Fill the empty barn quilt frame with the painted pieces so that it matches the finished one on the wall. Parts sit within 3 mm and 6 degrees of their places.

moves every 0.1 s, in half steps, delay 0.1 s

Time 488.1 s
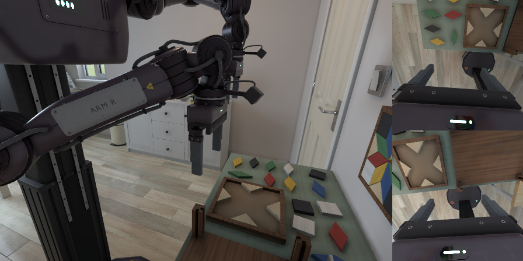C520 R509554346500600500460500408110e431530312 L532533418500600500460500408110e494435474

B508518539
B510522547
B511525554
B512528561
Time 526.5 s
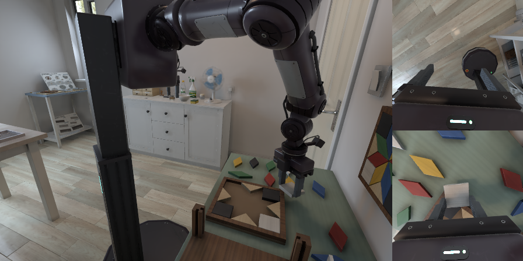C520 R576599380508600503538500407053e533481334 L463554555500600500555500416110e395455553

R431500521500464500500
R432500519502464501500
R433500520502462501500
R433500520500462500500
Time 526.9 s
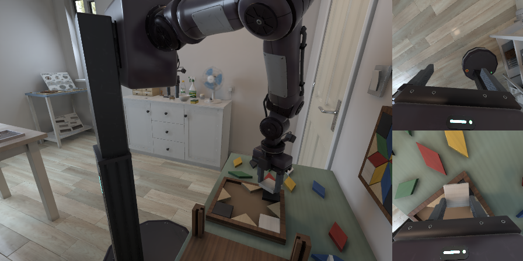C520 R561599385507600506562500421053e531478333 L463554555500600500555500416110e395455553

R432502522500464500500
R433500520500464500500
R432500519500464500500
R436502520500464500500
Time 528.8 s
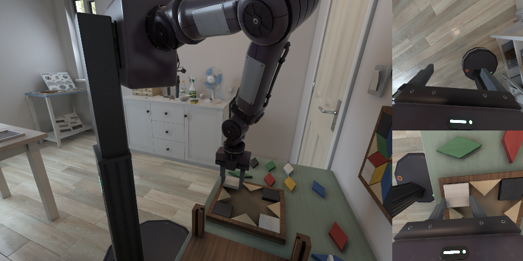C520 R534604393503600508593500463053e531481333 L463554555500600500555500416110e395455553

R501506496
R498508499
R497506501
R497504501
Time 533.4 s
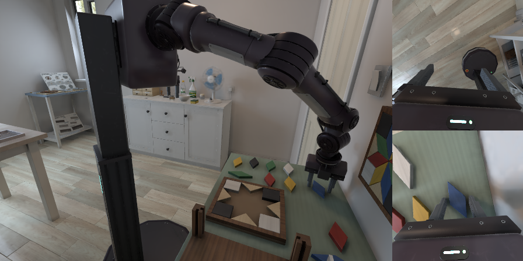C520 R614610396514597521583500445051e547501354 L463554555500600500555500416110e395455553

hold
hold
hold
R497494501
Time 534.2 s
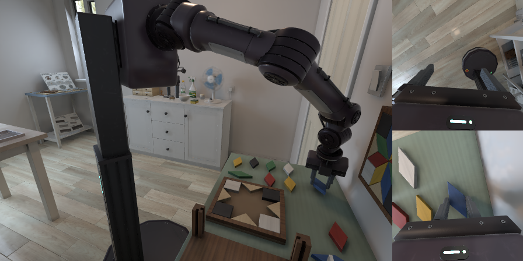C520 R614604396514597521584500445037e547498352 L464554555500600500555500416110e395455553

R461474505500472500500
R457490500502466501500
R457500493502464501500
R457502485500464500500
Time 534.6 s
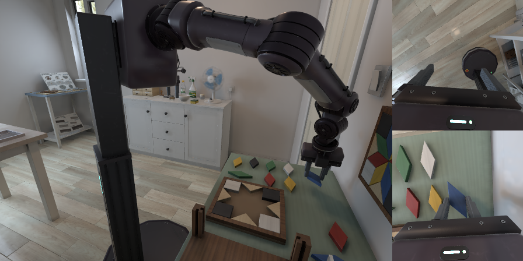C520 R606598397510597524593500462037e544493347 L463554555500600500555500416110e395455553

R456500483500464500500
R458498484500464500500
R459500482500462500500
R458500484500462500500
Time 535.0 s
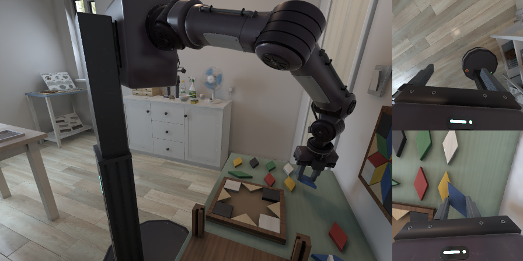C520 R597599394503597526599500489037e541491343 L463554555500600500555500416110e395455553

R457500481500464500500
R456500483500464500500
R459500482500464500500
R459500482500464500500
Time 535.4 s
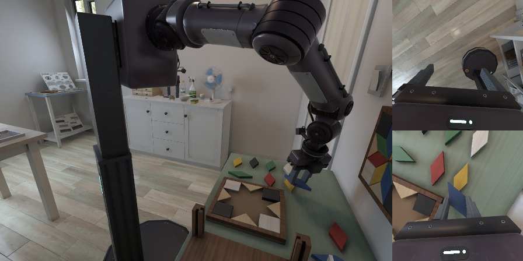C520 R588599390496597525598500518037e539488340 L463554555500600500555500416110e395455553

R459500479500464500500
R457498481500464500500
R459498482499464502500
R460500480499462502500
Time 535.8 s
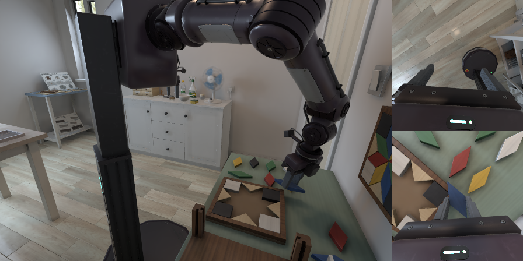C520 R580599386489597523590500544037e537486338 L463554555500600500555500416110e395455553

R457500481500462500500
R457500481500464500500
R459500479500464500500
R460500480500464500500
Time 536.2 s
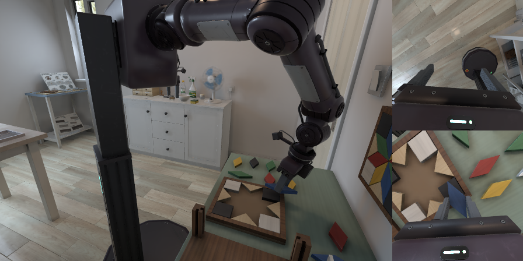C520 R571599381482597519574500568037e535484336 L463554555500600500555500416110e395455553

R460500480500464500500
R460500480500464500500
R460502480500466500500
R464504483500470500500
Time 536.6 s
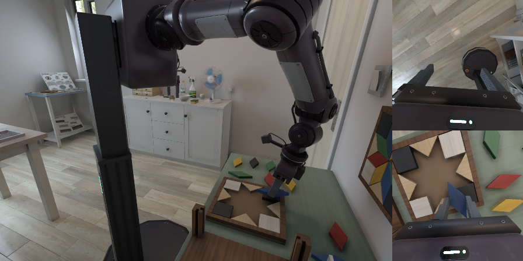C520 R562600377478597513552500586037e533482335 L463554555500600500555500416110e395455553

R475512488500480500500
R486520493500490500500
R492516497
hold
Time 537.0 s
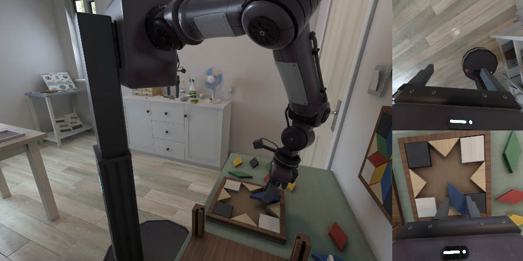C520 R557603374476597510537500593037e533482335 L463554555500600500555500416110e395455553

hold
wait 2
R496500499500502500500
hold
R496502499501502498500
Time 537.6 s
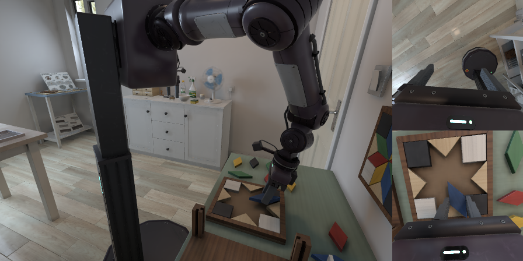C520 R557603374476597510538500593037e533482335 L463554555500600500555500416110e395455553

R497506498
R498506499
R502504501
R502504501
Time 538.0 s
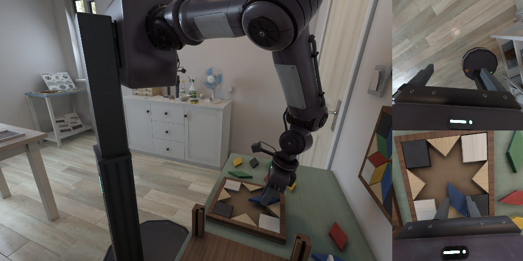C520 R556605374477597510539499592037e533482335 L463554555500600500555500416110e395455553

R500504500
hold
hold
hold
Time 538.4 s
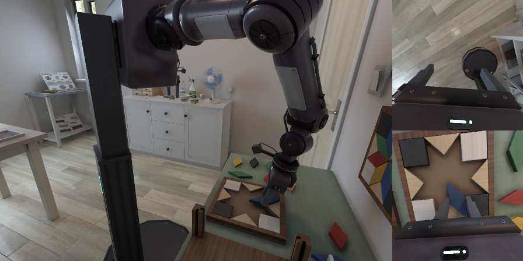C520 R557606374477597510538499592037e534483335 L463554555500600500555500416110e395455553

R498498499500500500510
R498498499500500500505
hold
hold
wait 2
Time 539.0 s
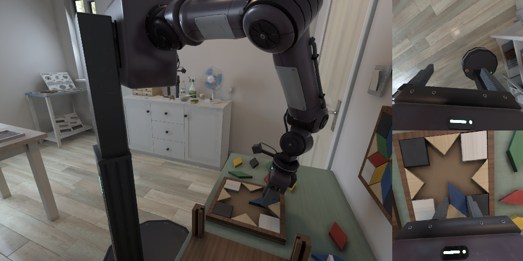C520 R557605374477597510538499592042e534483335 L463554555500600500555500416110e395455553

R498490503498498499500
R496472509497496498500
R490468529497492493509
R482480558497484491500
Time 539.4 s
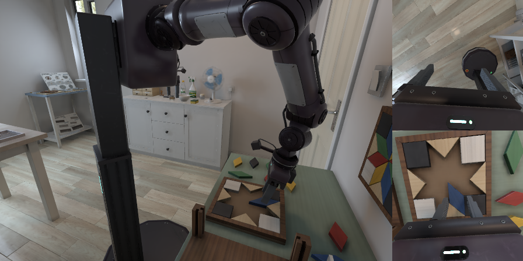C520 R556602376478597508537500593042e533482334 L463554555500600500555500416110e395455553

R478492579496478488500
R477498588495476487500
R477500591496476485500e534534532
R477502591497476486500
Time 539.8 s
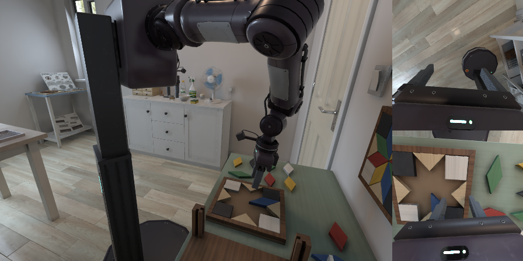C520 R552600393486599502521501598051e536486337 L463554555500600500555500416110e395455553

R478502586498478484500
R477506581499478487500
R482508570501482488500
R486508553500486490500
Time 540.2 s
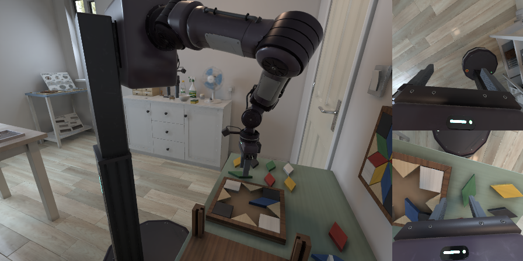C520 R548602412496600500504500600051e543494346 L463554555500600500555500416110e395455553

R490506532499490494500
R497502512
hold
hold
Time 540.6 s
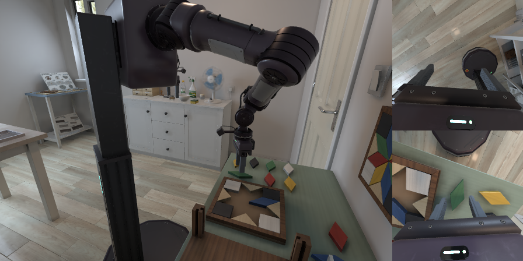C520 R546603418500600499498501600051e547499352 L463554555500600500555500416110e395455553

hold
R501514498503500499500
R504530498
R502532497
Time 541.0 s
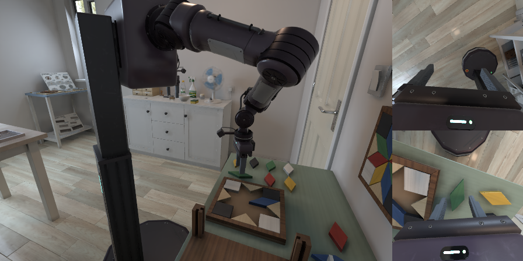C520 R547605418500600500498500600051e546499352 L463554555500600500555500416110e395455553

R499526497
R498514499
R498506499
hold
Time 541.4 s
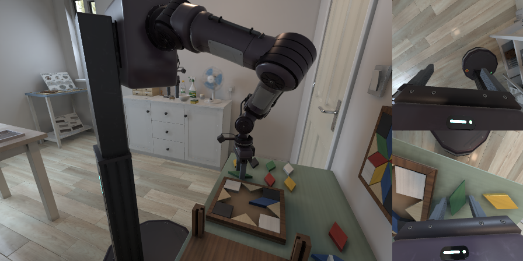C520 R547610418500600500498500600051e546502353 L463554555500600500555500416110e395455553

hold
R498498499500500500482
hold
hold
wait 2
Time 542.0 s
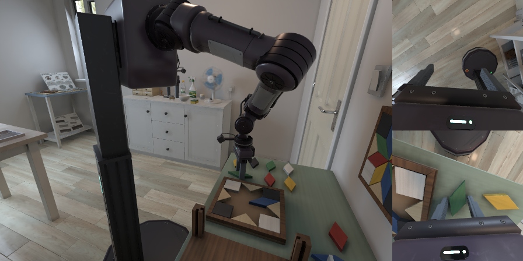C520 R547610418500600500498500600038e546502353 L463554555500600500555500416110e395455553

hold
R499496497
R499478497500498500495
R499458497500492500500
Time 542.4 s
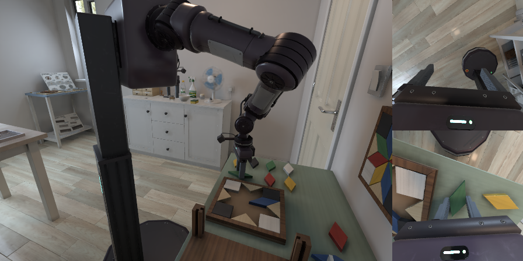C520 R547609418500600500498500600037e546502353 L463554555500600500555500416110e395455553

R499454494500480500500
R501460488500470500500
R502474475500466500500
R506484463500464500500
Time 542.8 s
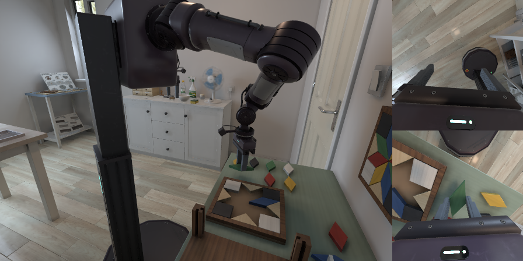C520 R547600416500600500481500598037e546497350 L463554555500600500555500416110e395455553

R506494456500462500500
R506500456500462500500
R506502456500464500500
R507500457500464500500
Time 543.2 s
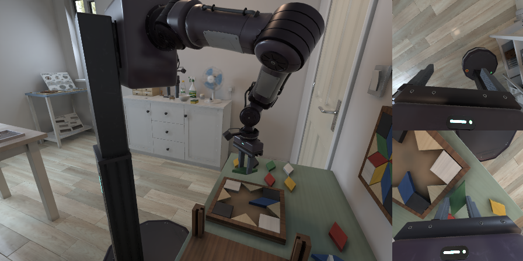C520 R549599407500600500454500589037e542492344 L463554555500600500555500416110e395455553

R506500458500462500500
R505502457500462500500
R506502456500462500500
R506500456500464500500
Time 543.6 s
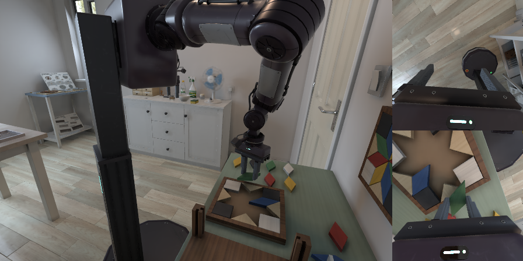C520 R550599398500600500430500572037e538487339 L463554555500600500555500416110e395455553

R507500457501464498500
R507502457501462498500
R505502460500464500500
R503504463500468500500
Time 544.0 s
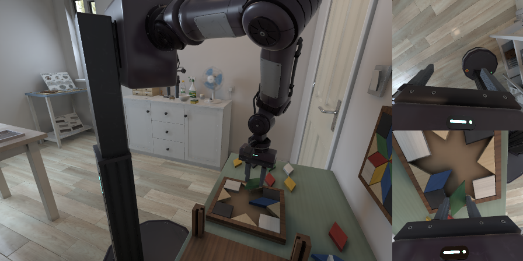C520 R552600388500600500413500550037e533482335 L463554555500600500555500416110e395455553

R502514472500480500500
R502522482500492500500
R501516491
hold
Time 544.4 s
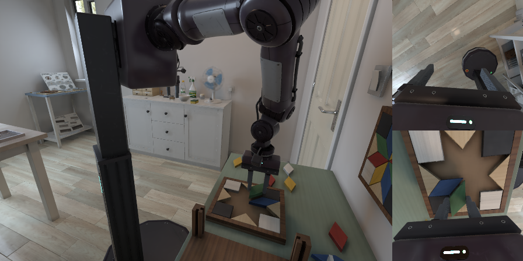C520 R553603383500600500408500538037e532481334 L463554555500600500555500416110e395455553

hold
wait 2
R497500501500498500500
R497502501
R496504499500498500500
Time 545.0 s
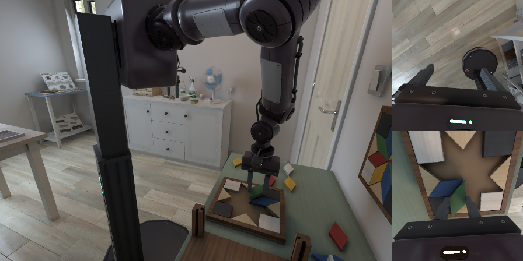C520 R553604383500600500407500538037e532481334 L463554555500600500555500416110e395455553

R497506501
R500506500
R500506500
R498504499
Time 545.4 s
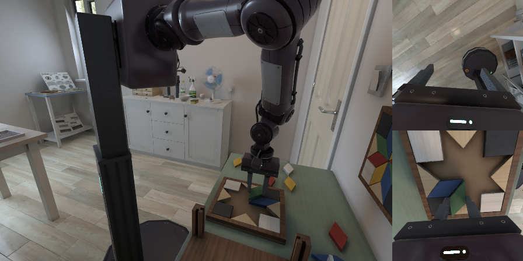C520 R553605383500600500407500537037e533482334 L463554555500600500555500416110e395455553

R498504499
hold
hold
hold
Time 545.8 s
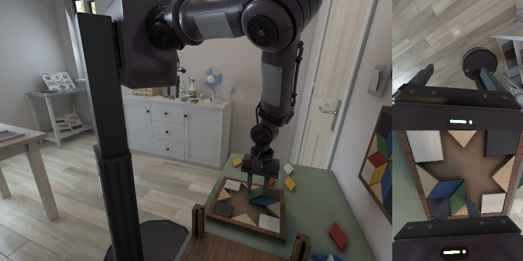C520 R553606383500600500407500537037e533483334 L463554555500600500555500416110e395455553

R498500499500500500510
R498500499500500500505
hold
hold
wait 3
